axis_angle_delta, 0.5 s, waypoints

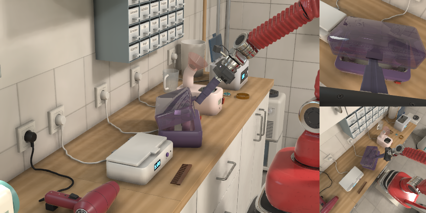R 472 2 1006, 56 31 -77, 43 -90 -5, 0. Camera -85 1697 1592, 37 -87 -33, -92 -40 1

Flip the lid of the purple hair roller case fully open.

position: 5.6 2.3 6.3; rotation: 0.25 -0.93 -0.28 2.9; gripper: 0.0
